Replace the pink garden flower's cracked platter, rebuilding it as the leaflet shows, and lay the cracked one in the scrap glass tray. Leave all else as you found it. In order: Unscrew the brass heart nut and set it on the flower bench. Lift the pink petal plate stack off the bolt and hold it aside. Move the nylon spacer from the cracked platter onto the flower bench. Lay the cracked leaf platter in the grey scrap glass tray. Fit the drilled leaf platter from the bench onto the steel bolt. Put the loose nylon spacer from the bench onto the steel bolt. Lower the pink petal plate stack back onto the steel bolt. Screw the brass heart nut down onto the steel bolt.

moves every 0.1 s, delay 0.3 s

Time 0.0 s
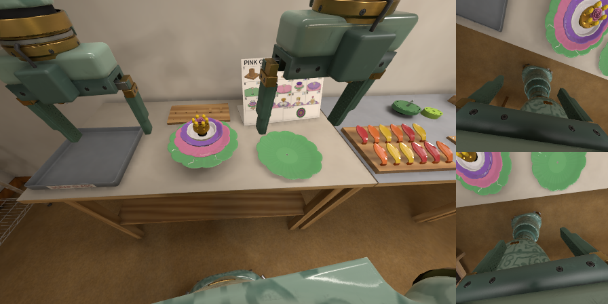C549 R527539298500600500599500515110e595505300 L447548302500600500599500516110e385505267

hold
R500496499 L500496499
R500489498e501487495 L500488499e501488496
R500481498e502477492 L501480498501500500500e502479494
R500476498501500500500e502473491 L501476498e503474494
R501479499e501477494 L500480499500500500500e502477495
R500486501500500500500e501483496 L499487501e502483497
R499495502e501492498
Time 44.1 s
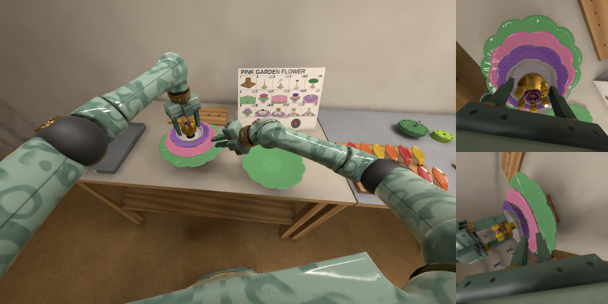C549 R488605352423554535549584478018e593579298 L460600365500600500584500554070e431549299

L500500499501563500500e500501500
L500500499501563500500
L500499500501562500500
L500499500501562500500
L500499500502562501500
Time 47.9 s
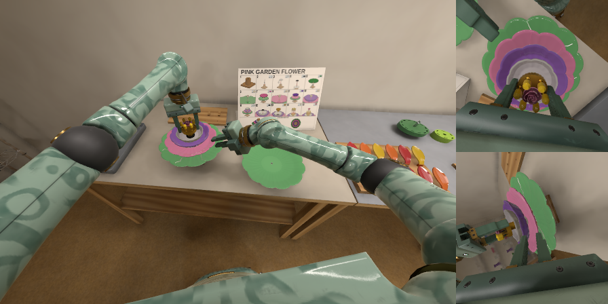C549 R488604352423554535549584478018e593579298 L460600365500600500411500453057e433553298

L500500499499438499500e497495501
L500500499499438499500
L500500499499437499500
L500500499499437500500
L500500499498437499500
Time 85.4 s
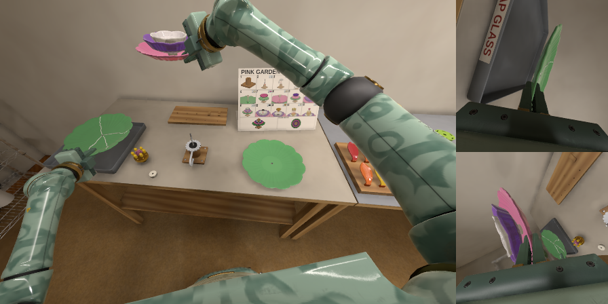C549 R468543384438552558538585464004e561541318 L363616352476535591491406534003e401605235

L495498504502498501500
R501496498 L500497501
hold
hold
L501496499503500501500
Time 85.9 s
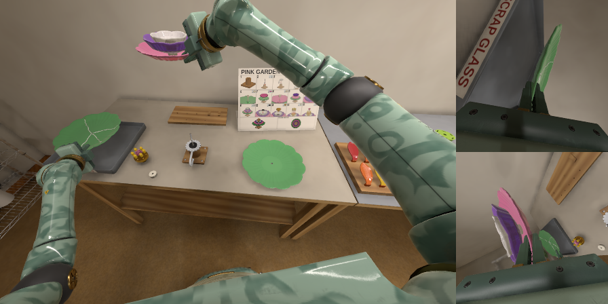C549 R468543384438552558538585464004e561541318 L352619359461535585486406532003e406604248

L501496499504500502500
hold
hold
hold
hold
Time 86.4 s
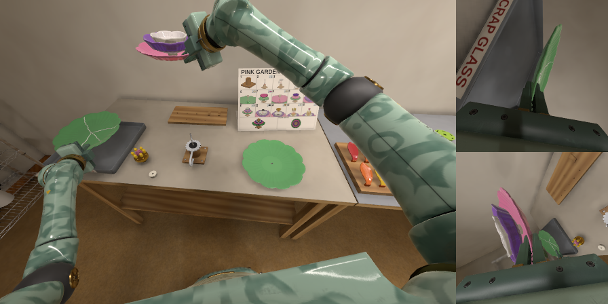C549 R468543384438552558538585464004e561541318 L352619359461533586487406530003e407604248

hold
L501496498503500501500
R502496498
L501496498
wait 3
L501496500501500500500
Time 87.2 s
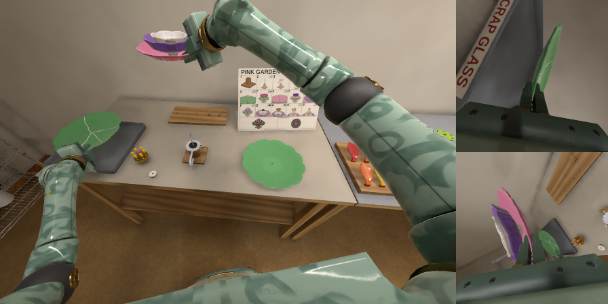C549 R469543384438552558538585464004e561541318 L352619359461533586486406530003e407605248

L501495501498500499500
L500493503494500498500
L499492505491501496500
L498492507489501495500
L498492507488500495500
L499493506490500496500
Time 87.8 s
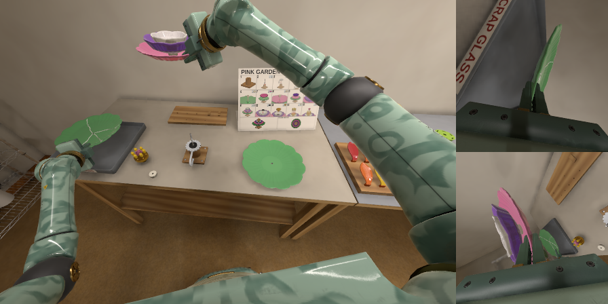C549 R469543384438552558538585464004e561541318 L352618361463545581481411541003e405602253

L500496505493501496500
L499501502496500498500
L499503500499499500500
L501504499
L501503499500501500510
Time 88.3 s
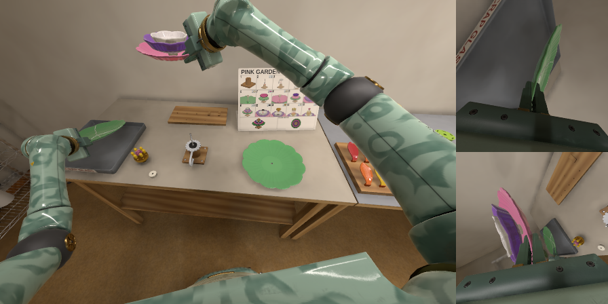C549 R468543384438552558538585464004e561541318 L350618364469564570474423559003e403594262

L501503498499500499500
L501504496499500499503
L502506496499500499500
L502507496498500499500
R501496498 L503507495497500499500
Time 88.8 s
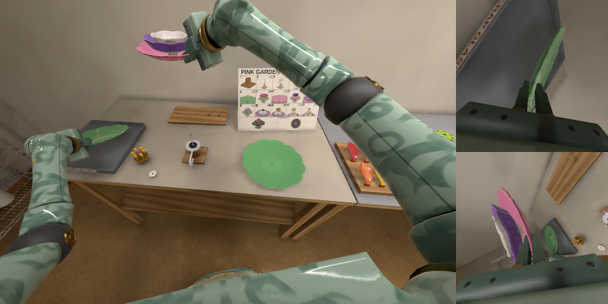C549 R468543384438552558538585464004e561541318 L350621364470567568472426561018e403593265

L503506493496500499504
L503506493496500498500
L503506493496500498500
L503506494496500498500
L503506494496500498503
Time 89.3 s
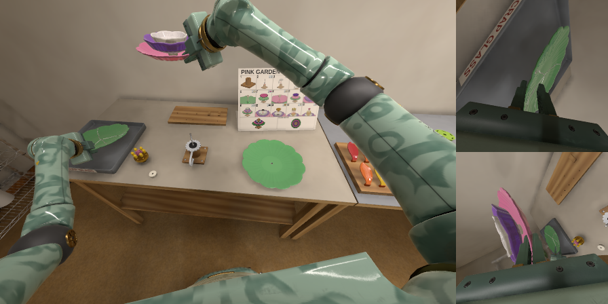C549 R469543384438552558538585464004e561541318 L351625362471571564471430565022e403593264

L503505494496500498500
L503505494495500498500
L503504494495500498500
L503504495496500498504
L502503495496500498500
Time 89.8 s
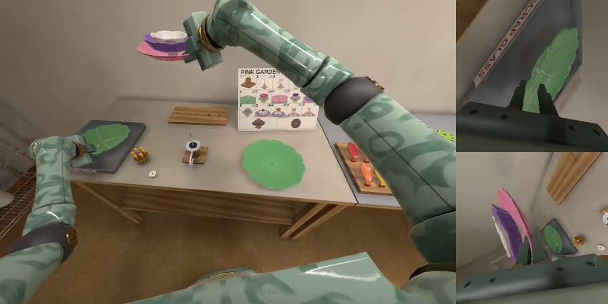C549 R469543384438552558538585464004e561541318 L353629359474577558468436570025e404593265

L502503496496500498500
L502503496496500498500
L502503496496501498500
L502503496495500498500
L502503496496500498503
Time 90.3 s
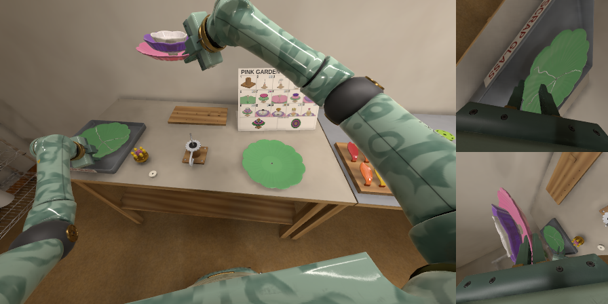C549 R469543384438552558538585464004e561541318 L354632357476582552466443575030e404591267

hold
L501500498499500499500
L500499498
hold
hold
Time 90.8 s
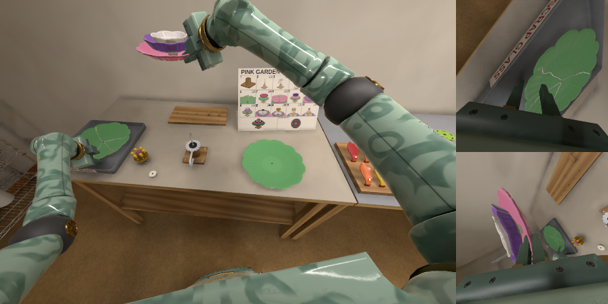C549 R469543384438552558538585464004e561541318 L354633356479586547465448578032e403590268

hold
hold
hold
R500496499 L500500500
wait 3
L501496497
L502491495
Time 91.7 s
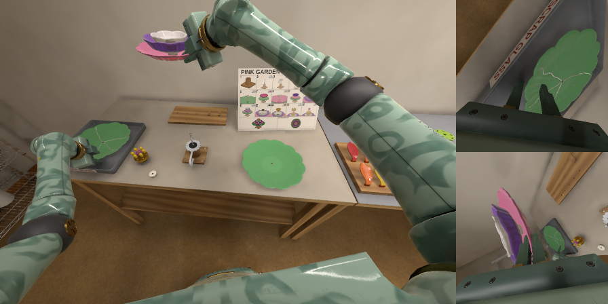C549 R468543384438552558538585464004e561541318 L354634356479586547464449578032e403589269

L503486493
L504482491
L504479491
L506477491500501501540e501505495
L515478490501503502540
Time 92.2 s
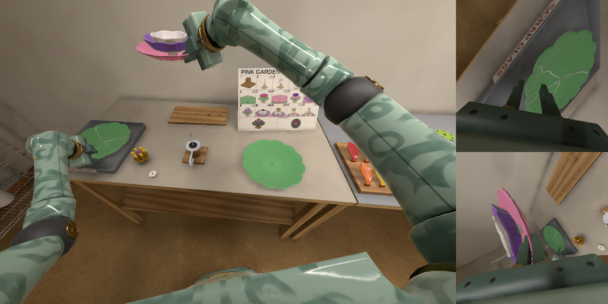C549 R468543384438552558538585464004e561541318 L355630354479586547464449578032e404591268

L526481490502506502540
L540488490503510503522
L551494490503513504500
L558499490504515505500
L561500491504515505500e523522476
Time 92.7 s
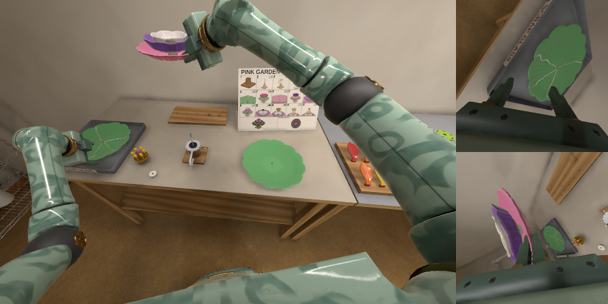C549 R468543384438552558538585464004e561541318 L363620350480584550470446579083e407596264

L562501491505515504500
L562501491505516503500
L563502491506517502500
L564501491506517501500
L564501490506516500500e516510477
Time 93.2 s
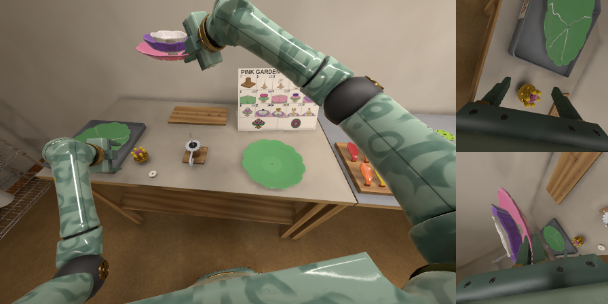C549 R468543384438552558538585464004e560541318 L396619345489578561498438579084e421609250

L563501490506516500500
R500497499 L564501490506517499500
L564500491507517498500
L564500490507516497500
L563500490507515497500
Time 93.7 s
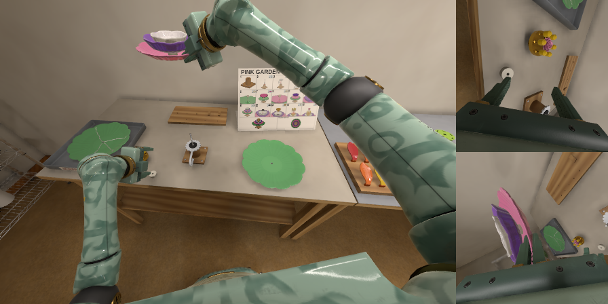C549 R468543384438552558538585464004e560541319 L425620341505572569519431570084e428614240

L564500489507515496500
L564499489507516495500
L563499489507516494500
L563500489507515493500
L563500489507514492500e508501492
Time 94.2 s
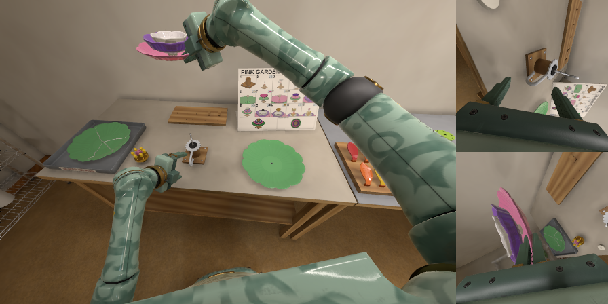C549 R468543384438552558538585464004e560541319 L461621335531561573533421552084e438616230

L563499488507513491500e508500494
L563499488508513491500
L562499488507513490500
L558499489506512490500
L551499490506510492500
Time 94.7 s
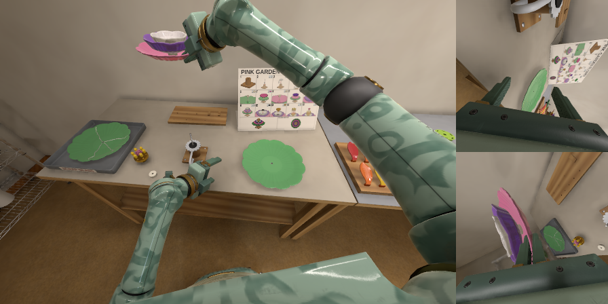C549 R468543384438552558538585464004e560541318 L491621330554548569532412535084e442617227

L538499492505508494500
L524499494503505496500
L511499497
hold
hold
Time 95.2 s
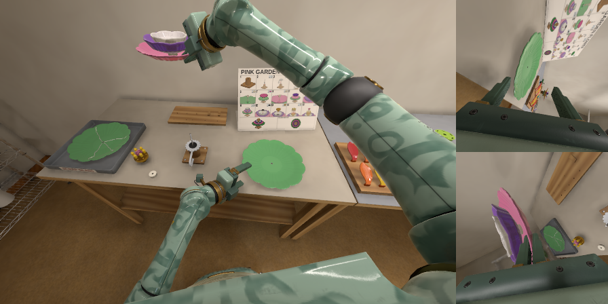C549 R468543384438552558538585464004e560541319 L516620326571532562525405521084e446616228

hold
hold
hold
L500500499
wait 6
L501501501
L503504503
L507508505500501499500
L509510506
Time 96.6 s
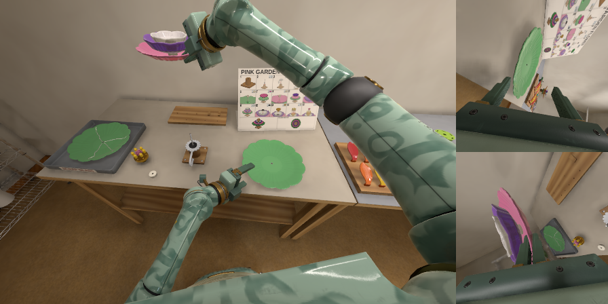C549 R468543384438552558538585464004e560541319 L518621325572532562524405520084e447616228

L507509506
L505506504
hold
hold
hold
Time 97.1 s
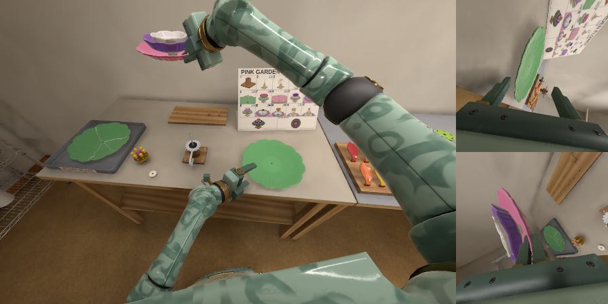C549 R468543384438552558538585464004e560541318 L521625329573531561523405520084e448616232

L500500499
L500501500
L501501500
L502502500
L502503500
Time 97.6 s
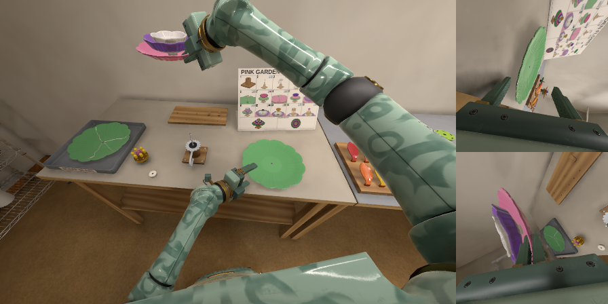C549 R468543384438552558538585464004e560541319 L521626329573531561523405520084e448616232

L502503501
L502503501
L502503501
R501497498 L500499499
R501498499
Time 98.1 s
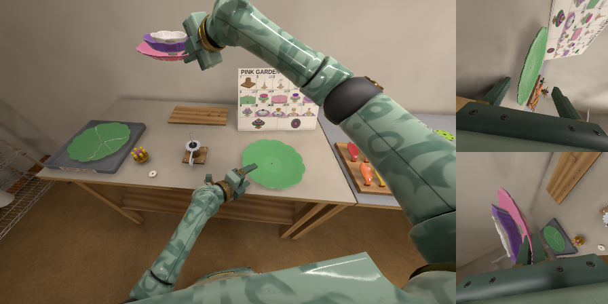C549 R468543384438552558538585464004e560541319 L522627330573531561523405520083e448615233

hold
hold
hold
hold
L506499503e498499508
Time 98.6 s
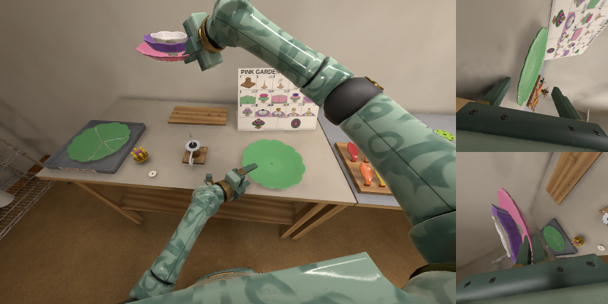C549 R468544384438552558538585464004e561541318 L522627330573531561523405520084e448615233

L511499507e498497515
L514500510e502496517
L514499510e503496517
L513499509e503496516
L512499509e503496515
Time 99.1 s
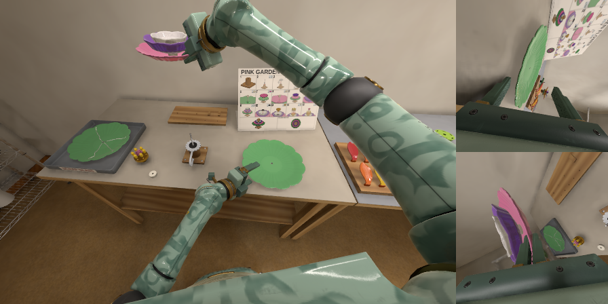C549 R468544384438552558538585464004e561541319 L525627332573531561523405520084e447615236

L510499507e502496513
L508499506
L505499503
hold
hold
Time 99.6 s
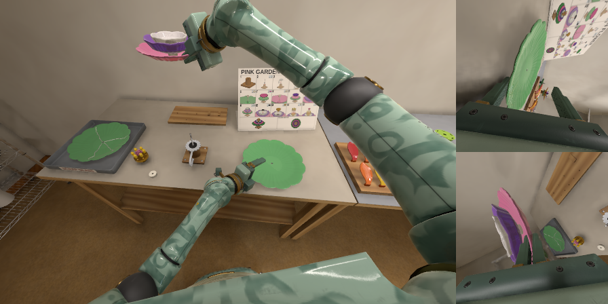C549 R468543384438552558538585464004e561541319 L530627337573531561524405520084e449613244

L501499499499501501480
L501500499497501503462e500498504
L501499499496500505500e501498505
L500498499496500505481
L499498498496500505500e500498505
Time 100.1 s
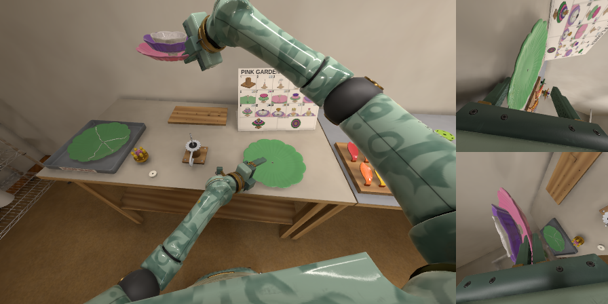C549 R468544384438552558538585464004e561541318 L531628337572534560526406522049e450612246

L499499498496500504484
L499500497497500504500e497498505
L499500497497500504486
L498499498498500503500e498499505
L500495499499500502500e500499503
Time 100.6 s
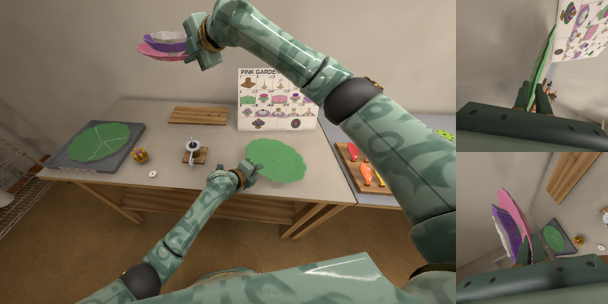C549 R468544384438552558538585464004e561541318 L531628337569544557533410529014e450611248

L500496498e499500501
L500496498501500499500
hold
hold
hold
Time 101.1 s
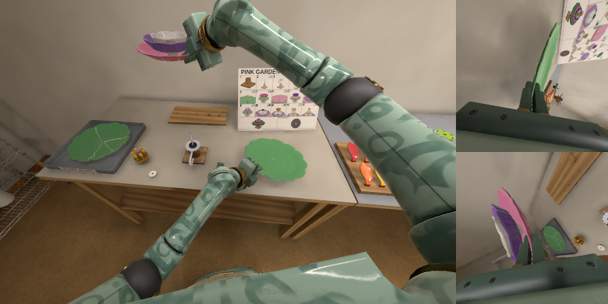C549 R468544384438552558538585464004e560541318 L530628337566551555539414533003e450610250

hold
L500495498503500497500
L500492498504500495500
L499487497505500493500
L498483497507500492500
L497480496509500491500
L497481496508500490500
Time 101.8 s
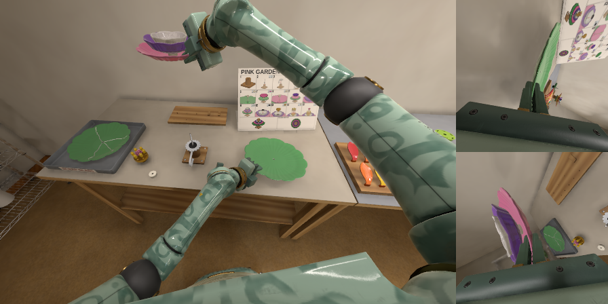C549 R468544384438552558538585464004e560541318 L530628336567549556538413532003e449611250

L498485497506500492500
L499490498505500495500
hold
L500496498503500497500
L500497498
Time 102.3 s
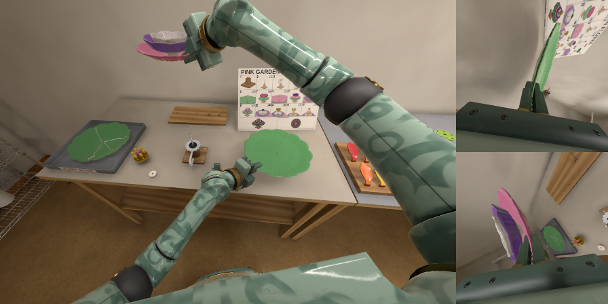C549 R468544384438552558538585464004e561541318 L529620336572535560526406523003e445612247

hold
hold
hold
L501496498
L501495498
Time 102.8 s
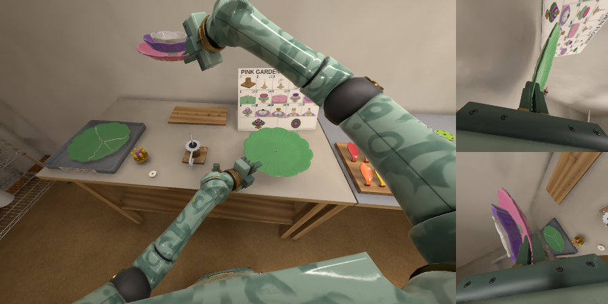C549 R468544384438552558538585464004e561541318 L529619335573533561525405521003e445612246

L501495498502500497500
hold
hold
hold
L495496499502499498500
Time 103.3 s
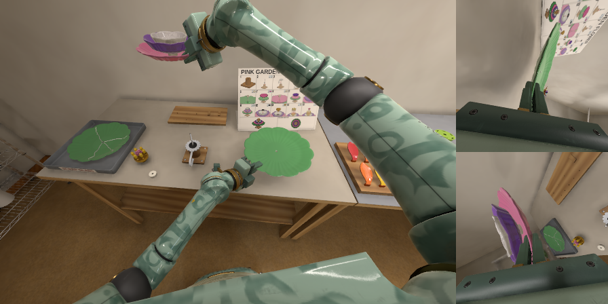C549 R468544384438552558538585464004e560541318 L529619335573532561524405521003e445612246

L488494499503498498500
L477491500502496498500
L468488501502494498500
L461486501502492498500
L457485502502492498500
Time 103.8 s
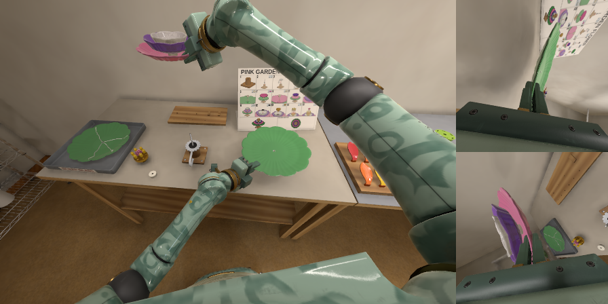C549 R468544384438552558538585464004e560541318 L524618335571532563524405522003e443613244

L455484502502492498500
L454484502502491498500e480501490
L455485501502491498500
L455485502503492498500
L455485502503492498500
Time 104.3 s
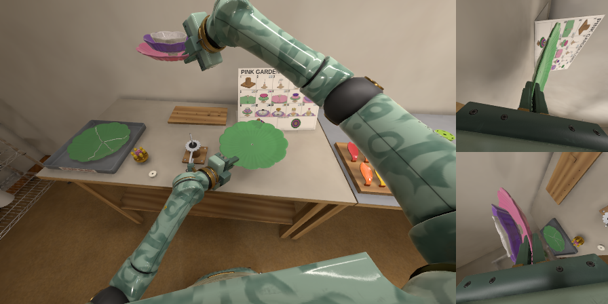C549 R468544384438552558538585464004e561541318 L504612337562532572521405525003e437615239

L454484502502491498500
L454484501502491498500
L454485501502492499500
L454485502502491499500
L455486502502491498500
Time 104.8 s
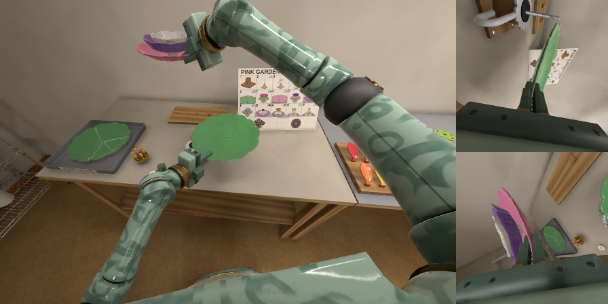C549 R468544384438552558538585464004e561541318 L481606338550532580516405528003e428615233

L458487501502492499500
L463486500503493499500
L473489500503494499500
L484492500
L494495499502499499500
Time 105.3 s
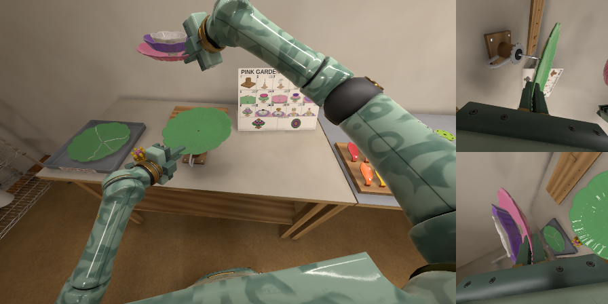C549 R468544384438552558538585464004e561541318 L458600340538532587512405530003e419614230

L498496499
L500496499503500500500
hold
L501497498
hold
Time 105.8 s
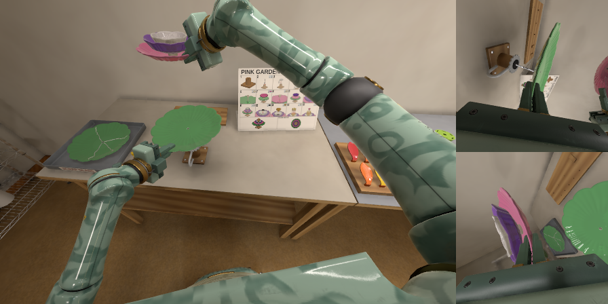C549 R468544384438552558538585464004e561541318 L451598340534533588510405531003e416613230

hold
hold
hold
L501499498503500500500
L502501497503500501500
L503503497502500502500
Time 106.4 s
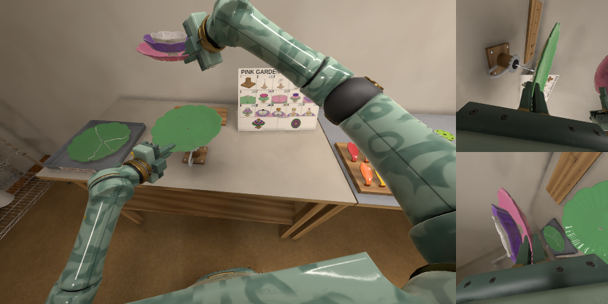C549 R468544384438552558538585464004e561541318 L451598340534532588511405531003e416613230

L503502497
hold
hold
hold
hold
